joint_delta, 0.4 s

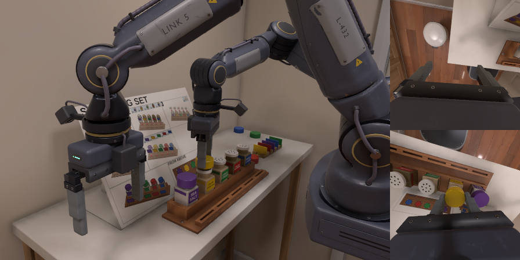R joints -24 71 42 72 -55 75 -120, 423 178 124, 0 0 -100, -28 96 0, 47. L joints 8 28 -42 87 4 57 -46, 398 516 157, 0 0 -100, 0 -100 0, 110. Torso joints 578. Base. Camera 59 808 427, 51 -81 -29, -84 -54 3

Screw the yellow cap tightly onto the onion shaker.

R502506496504496491502490 B500500500
